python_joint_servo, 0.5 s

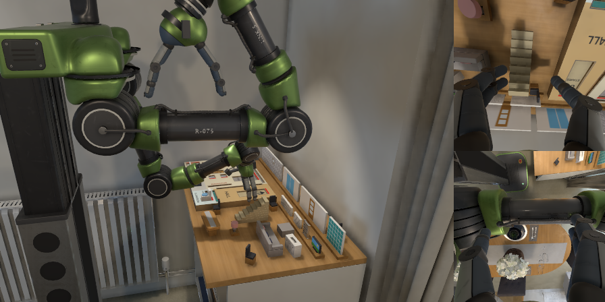R joints 5 80 131 3 109 -2, 243 -239 1493, 0 0 -100, 100 0 0, 126, tips 0 -75 146, 12 74 147, -12 74 147. L joints -8 9 108 -44 -108 -97, 533 233 965, 14 1 -99, 1 100 1, 71, tips 0 45 145, 12 -43 146, -12 -43 147. Torso joints 688. Base. Camera 168 -936 1636, 21 90 -37, 97 -22 1
right.servo_j([0.079, 1.402, 2.288, 0.054, 1.897, -0.043])
right.gripper.move(0.126)
right.move_thumb(0.000, -0.075, 0.146)
right.move_index(0.012, 0.074, 0.147)
right.move_middle(-0.012, 0.074, 0.147)
left.servo_j([-0.141, 0.163, 1.876, -0.765, -1.894, -1.693])
left.gripper.move(0.071)
left.move_thumb(0.000, 0.045, 0.145)
left.move_index(0.012, -0.043, 0.146)
left.move_middle(-0.012, -0.043, 0.147)
torso.move(0.688)
base.move(0.000, 0.000, 0.000)

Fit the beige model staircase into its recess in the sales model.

right.servo_j([0.079, 1.401, 2.287, 0.054, 1.898, -0.044])
left.servo_j([-0.198, 0.116, 1.901, -0.767, -1.758, -1.501])
left.gripper.move(0.072)
left.move_thumb(0.000, 0.045, 0.146)
left.move_index(0.012, -0.044, 0.146)
left.move_middle(-0.012, -0.044, 0.147)
